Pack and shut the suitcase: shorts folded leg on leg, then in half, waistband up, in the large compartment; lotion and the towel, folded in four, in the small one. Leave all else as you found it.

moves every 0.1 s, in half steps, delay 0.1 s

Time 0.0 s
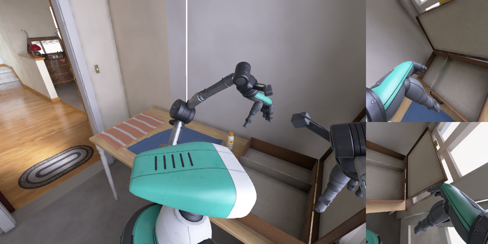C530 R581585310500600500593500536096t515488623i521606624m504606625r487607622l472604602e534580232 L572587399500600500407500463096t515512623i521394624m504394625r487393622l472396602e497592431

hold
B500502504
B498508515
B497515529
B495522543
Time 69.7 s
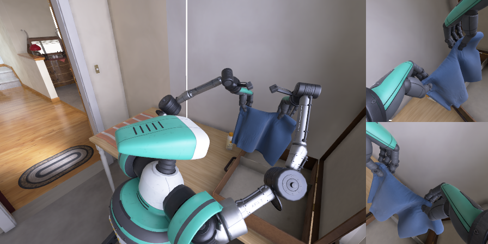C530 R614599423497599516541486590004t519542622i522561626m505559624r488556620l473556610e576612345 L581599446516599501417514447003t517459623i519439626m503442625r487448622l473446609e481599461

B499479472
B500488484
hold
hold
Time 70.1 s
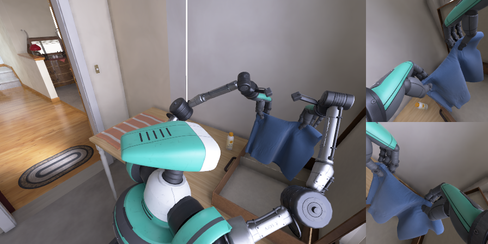C530 R623599405498599517547486587004t519542622i522561626m505559624r488556620l473556610e580612326 L592599430516599500413514453003t517459623i519439626m503443625r487448622l473446609e496599450

Rl500499500
Lr501504498
hold
hold
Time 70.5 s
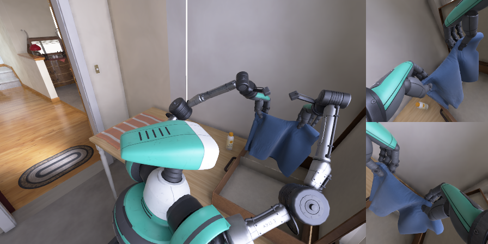C530 R622599406498599516547486587004t519542622i522561626m505559624r488556620l473555610e580612326 L591599432516599499413514453003t517459623i519439626m503443625r488448621l473446609e495599451

L498498502
hold
hold
hold
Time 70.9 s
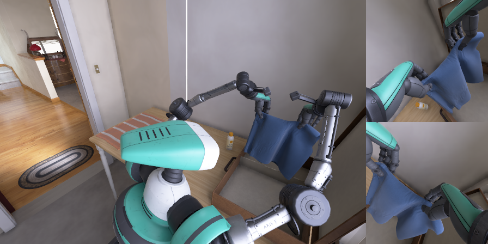C530 R622599406498599516547486587004t519542622i522561626m505559624r488556620l473555610e580612326 L591599432516599499413514453003t517459623i519439626m503443625r488448621l473446609e496599451

hold
hold
L498498500
hold
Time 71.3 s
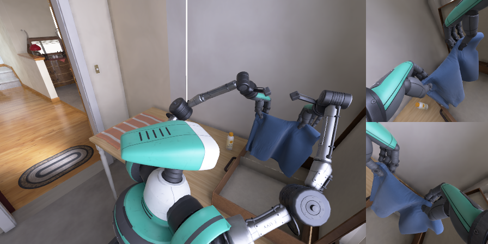C530 R622599406498599516547486587004t519542622i522561626m505559624r488556620l473555610e580612326 L591599431516599499413514453003t517459623i519439626m503443625r488448621l473446609e496599451

hold
hold
hold
hold
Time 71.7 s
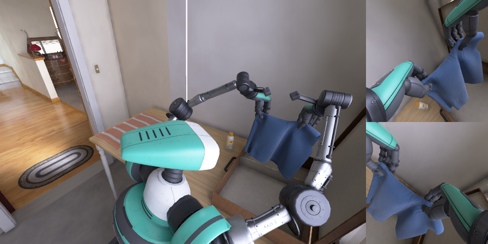C530 R622599406498599516547486587004t519542622i522561626m505559624r488556620l473555610e580612326 L591599431516599499413514453003t517459623i519439626m503443625r488448621l473446609e496599451

hold
hold
hold
hold
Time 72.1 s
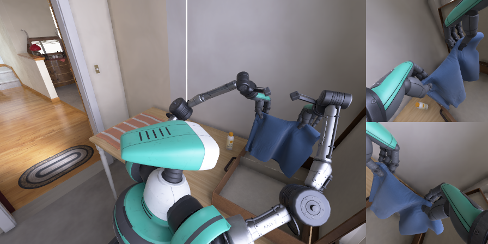C530 R622599406498599516547486587004t519542622i522561626m505559624r488556620l473555610e580612326 L591599431516599499413514453003t517459623i519439626m503443625r488448621l473446609e496599451

hold
hold
hold
hold
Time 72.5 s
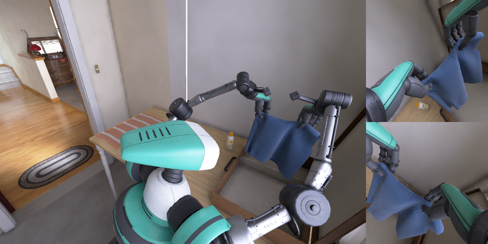C530 R622599406498599516547486587004t519542622i522561626m505559624r488556620l473555610e580612326 L591599431516599499413514453003t517459623i519439626m503443625r488448621l473446609e496599451

hold
hold
hold
hold
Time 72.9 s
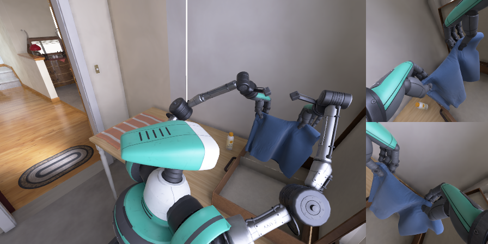C530 R622599406498599516547486587004t519542622i522561626m505559624r488556620l473555610e580612326 L591599431516599499413514453003t517459623i519439626m503443625r488448621l473446609e496599451

hold
hold
hold
hold
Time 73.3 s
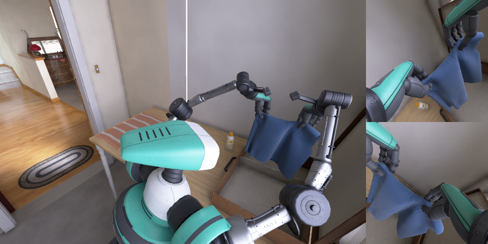C530 R622599406498599516547486587004t519542622i522561626m505559624r488556620l473555610e580612326 L591599431516599499413514453003t517459623i519439626m503443625r488448621l473446609e496599451

hold
hold
hold
hold
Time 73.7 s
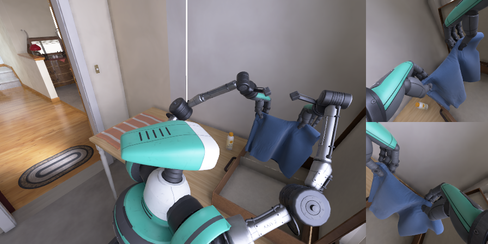C530 R622599406498599516547486587004t519542622i522561626m505559624r488556620l473555610e580612326 L591599431516599499413514453003t517459623i519439626m503443625r488448621l473446609e496599451

hold
hold
hold
hold
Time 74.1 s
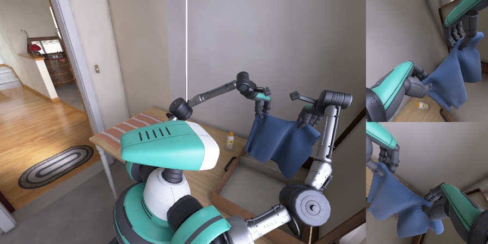C530 R622599406498599516547486587004t519542622i522561626m505559624r488556620l473555610e580612326 L591599431516599499413514453003t517459623i519439626m503443625r488448621l473446609e496599451

hold
hold
hold
R505498507502500498500 L503498507502500498500
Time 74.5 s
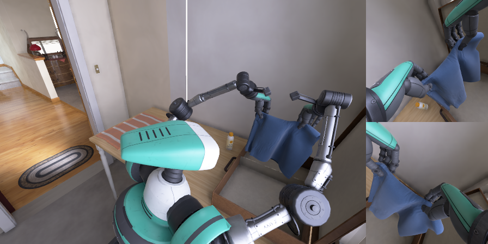C530 R622599406498599516547486587004t519542622i522561626m505559624r488556620l473555610e580612326 L591599431516599499413514453003t517459623i519439626m503443625r488448621l473446609e496599451

R512498514505500497500 L509498516503500494500
R518500524509502495500 L518500525504498491500
R523500532511502494500 L523500532506498489500
R524500535513502494500 L526502537506498487500
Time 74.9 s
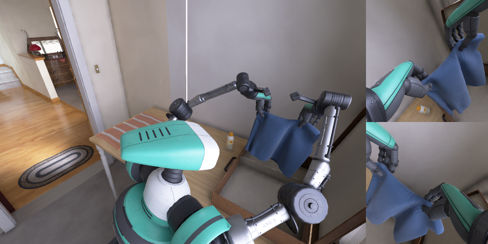C530 R626599410501598521547481586004t519542622i522561626m505559624r488556620l473555610e580613327 L595599435521598502414519452003t517459623i519439626m503443625r488448621l473446609e496600451

R526502535514502492500 L526504537506500487500
R526504535514502492500 L524504535506500487500
R525504533511502494500 L524504535508498487500
R525504533513502494500 L524506535508498487500
